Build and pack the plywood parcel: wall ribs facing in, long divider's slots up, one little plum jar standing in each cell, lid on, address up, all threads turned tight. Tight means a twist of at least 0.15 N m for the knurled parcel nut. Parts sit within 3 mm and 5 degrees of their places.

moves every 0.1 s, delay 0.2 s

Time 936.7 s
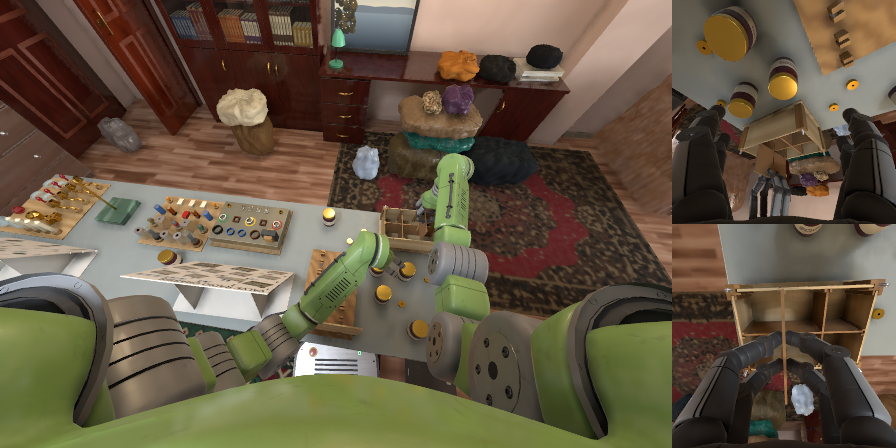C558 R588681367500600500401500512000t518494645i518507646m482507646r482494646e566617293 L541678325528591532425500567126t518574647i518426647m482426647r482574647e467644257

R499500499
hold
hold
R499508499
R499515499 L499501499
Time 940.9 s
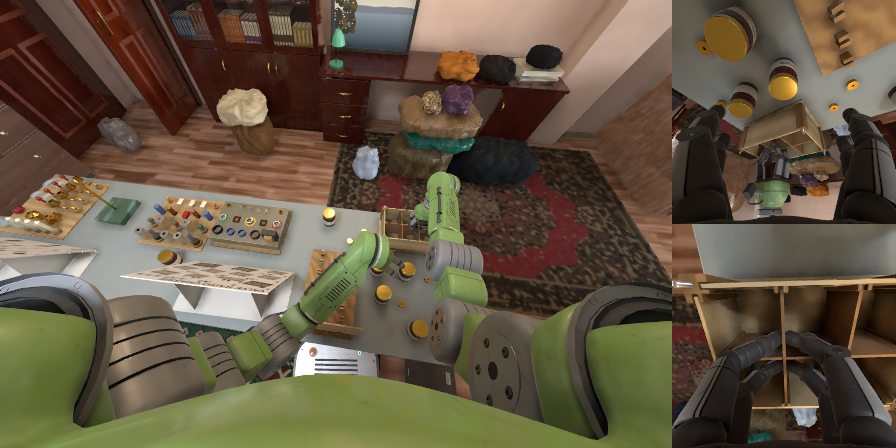C558 R588700368500600499401500512001t518492646i518509646m482509647r482492647e567621296 L541678325528591532425500567126t518574647i518426647m482426647r482574647e467644257

Rt500498500i500502500m500502500r500498500
Rt500491500i500509500m500509500r500489500
Rt500491501i500510501m500510501r500488500
Rm500507501r500492500
Rm500503500
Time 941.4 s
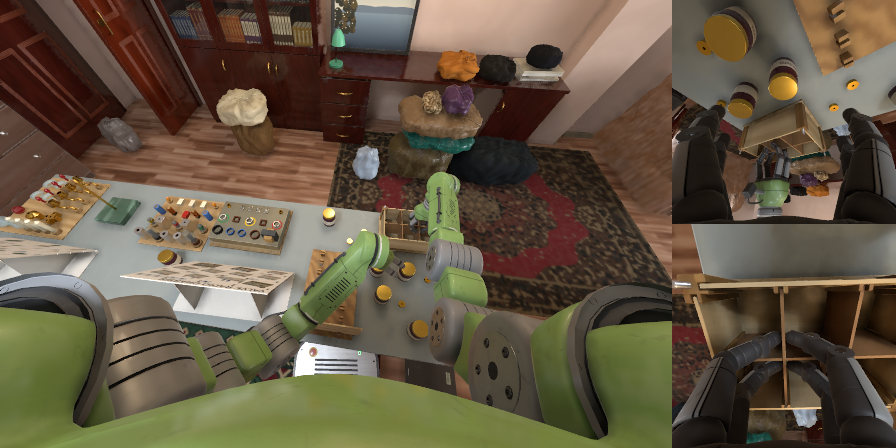C558 R588701367500600499401500512007t518488646i518511646m482512646r482489647e567621295 L541678325528591532425500567126t518574647i518426647m482426647r482574647e467644257

Rt500499500i500501500
hold
R499496500 L490500501498498501500
R499488499 L473500504494494502500
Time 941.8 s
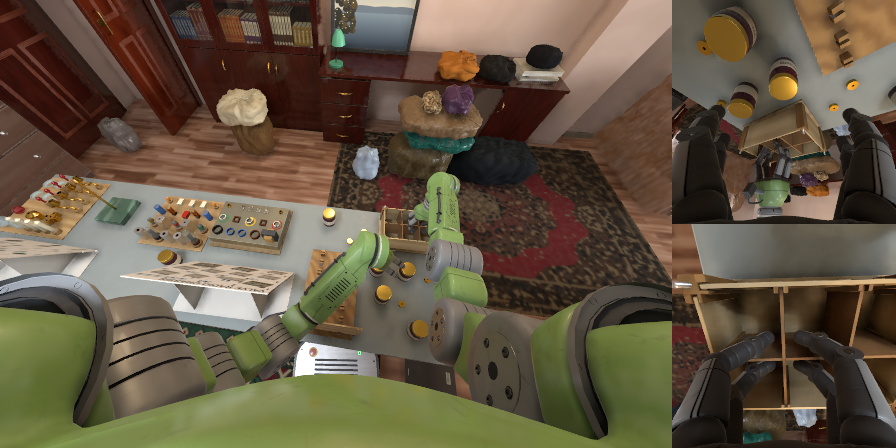C558 R588700367500600499401500512022t518482646i518519647m482519647r482481647e567621296 L541678325528591532425500567126t518574647i518426647m482426647r482574647e467644257

R497478497500502500500 L454500507489489504500
R492470493500506500500 L440501509486486506500
R484470486500515500500 L433500511485484507500
R473477476500526500500e486505474 L430501511485483509500e497497508
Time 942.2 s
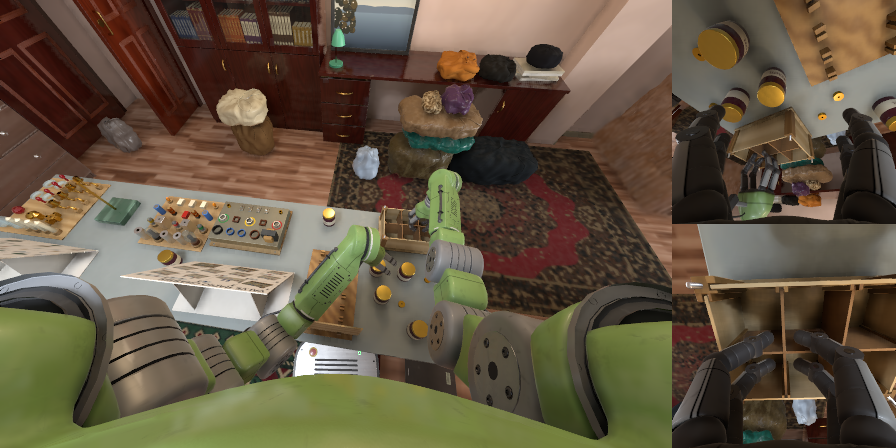C558 R587694367500600499401500514022t518482646i518519647m482519646r482481647e566620293 L528678327522594525419504558126t518574647i518426647m482426647r482574647e464643257

R464486468500536500500 L433501511486483509500
R459493463499541500500 L438501510487484510500
R457497460499544501500 L450501509490487509500
R456499459499545501500 L467501506493492506500
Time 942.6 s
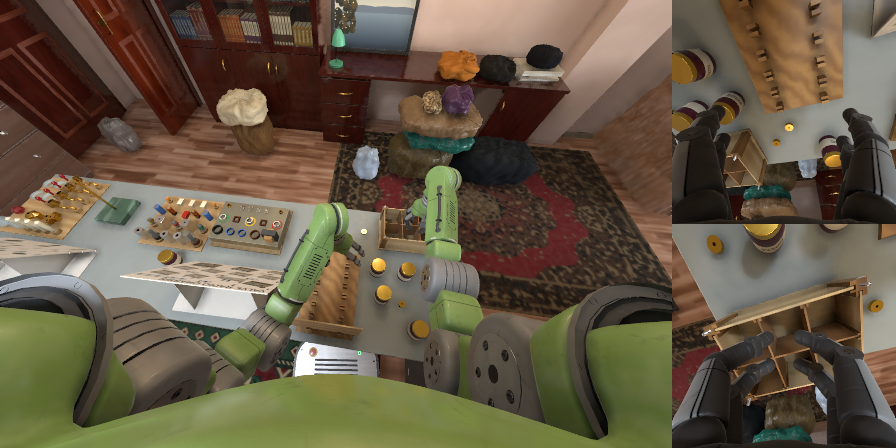C558 R576685357501600501414500552022t518482646i518519647m482519646r482481647e559623279 L500678332508599508407504537126t518574647i518426647m482426647r482574647e462641262

R456501459499546501500 L483501502496496504500
R456503460499546501500 L493501500499498502500
R458508462500542501500
R463514466500537501500 Le501494501
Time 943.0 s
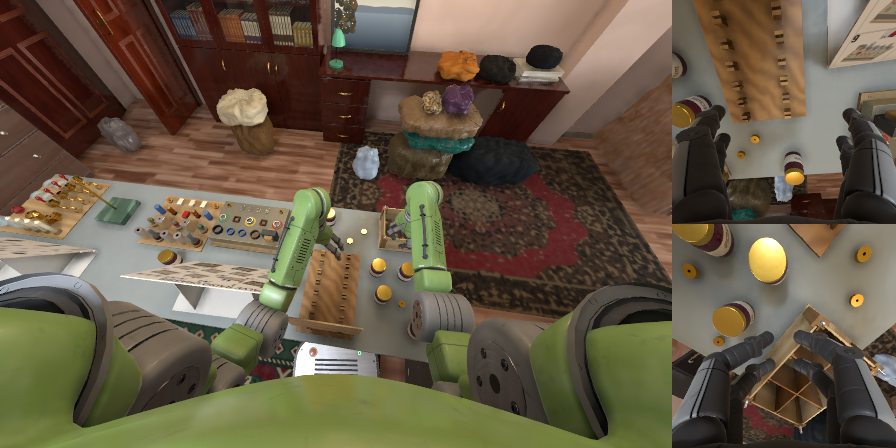C558 R559684341500600500462500592022t518482646i518519647m482519646r482481647e553622262 L488678334500600500404500527126t518574647i518426647m482426647r482574647e462639265

R472520474499529501500
R483524485499518501500
R492523493499508500500
R497516497
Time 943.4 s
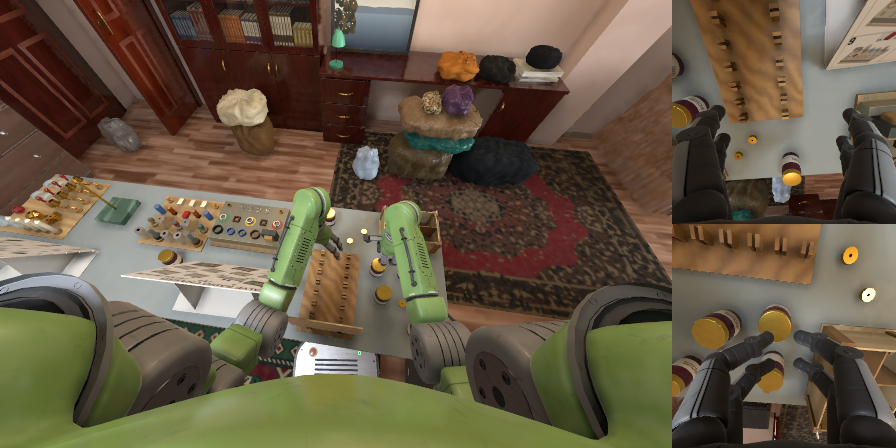C558 R546689330500600501505499600022t518482646i518519647m482519646r482481647e552622253 L488678334500600500404500527126t518574647i518426647m482426647r482574647e461639265

R499508499
R500503498501500501500
hold
hold
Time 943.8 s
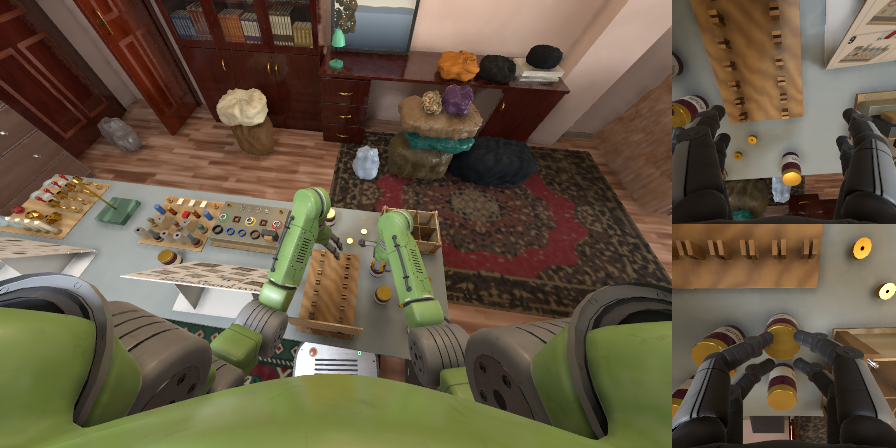C558 R544695328500600500512500599022t518482646i518519647m482519646r482481647e552624252 L488678334500600500404500527126t518574647i518426647m482426647r482574647e461639265

hold
hold
R500501500
hold
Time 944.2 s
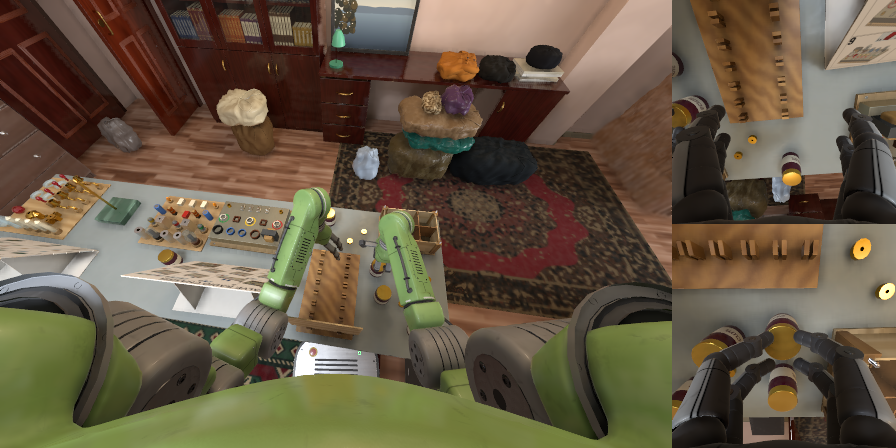C558 R544695328500600501512500599022t518482646i518519647m482519646r482481647e552624252 L488678334500600500404500527126t518574647i518426647m482426647r482574647e461639265

L500501499
R500501499
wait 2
R499503498t500494500i500506500m500506500r500494500
R499506497t500488500i500511500m500512500r500488500
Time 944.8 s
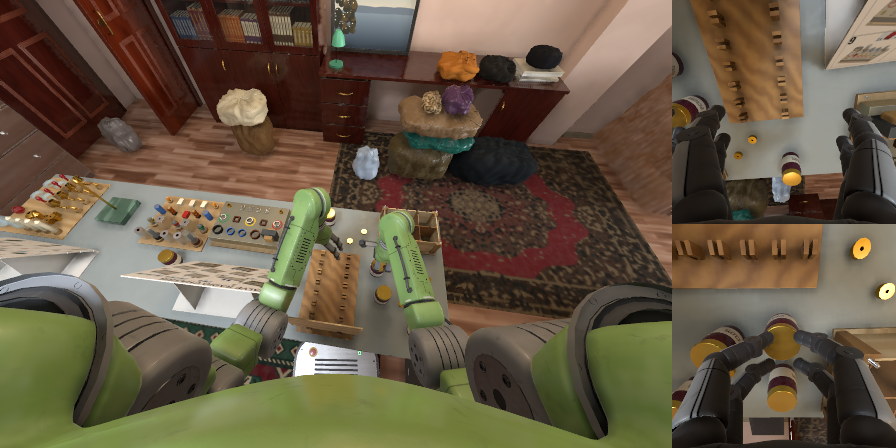C558 R544696328500600500512500599022t518482646i518519647m482519646r482481647e552624252 L488678334500600500404500527126t518574647i518426647m482426647r482574647e461639265

R499508497t500489500i500511500
R500508498 L500501499
hold
R500503499
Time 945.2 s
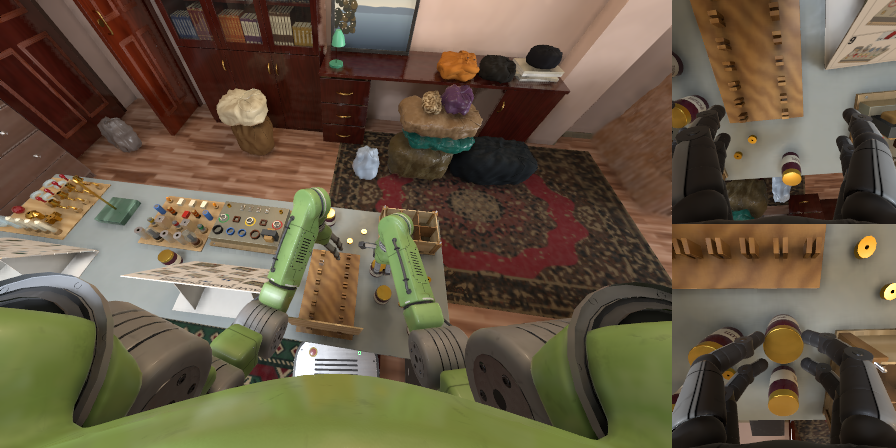C558 R544698328500600500512500599044t518470646i518530647m482530647r482470647e552625251 L488678334500600500404500527126t518574647i518426647m482426647r482574647e461639265

hold
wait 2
Rt500505500i500494500m500495500r500506500
Rt500511500i500489500m500489500r500511500
Rt500502500i500497500m500497500r500503500
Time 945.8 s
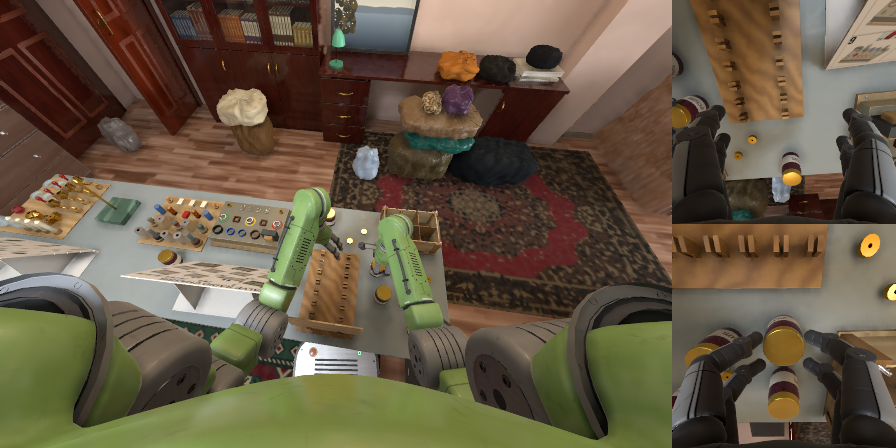C558 R544699328500600500512500599046t518469646i518531647m482531647r482470647e552625251 L488678334500600500404500527126t518574647i518426647m482426647r482574647e461639265

Rt500509498i500485496m500485496r500514496
Rt500506498i500490497m500490497r500510497
Ri500492498m500493498r500508498
Rt500503499i500492497m500493498r500509497
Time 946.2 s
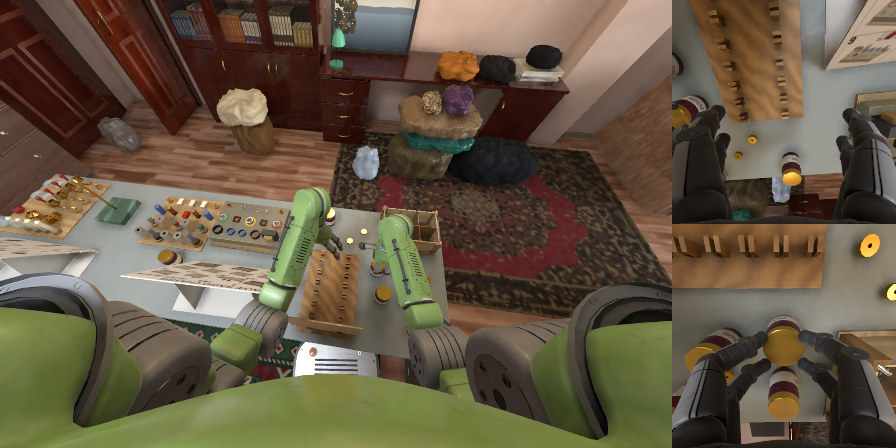C558 R544699328500600501512500599028t518479646i518522646m482521646r482478646e552625251 L488678334500600500404500527126t518574647i518426647m482426647r482574647e461639265

Rt500504499i500490497m500492498r500510497
R499499499t500505499i500489497m500490497r500512497 L500501499
R500495499t500506498i500487496m500489496r500513496
R500493499t500507498i500486495m500488496r500515495
Rt500508497i500485494m500487495r500516494 L500501499
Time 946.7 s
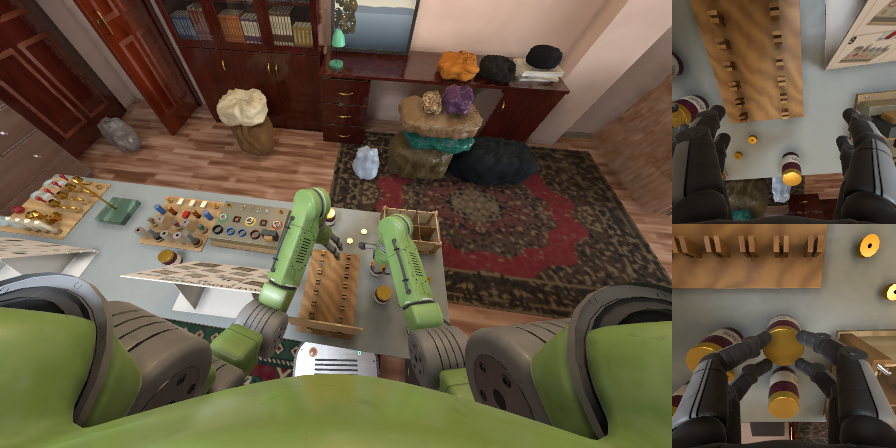C558 R544698328500600500512500599026t518479646i518521646m482520646r482478646e552625251 L488678334500600500404500527126t518574647i518426647m482426647r482574647e461639265

Rt500509497i500484494m500486495r500517494
R499499500t500510496i500482493m500484494r500518493
Rt499511496i500481493m500483494r500520493
Rt499512495i500480492m500482493r500521492
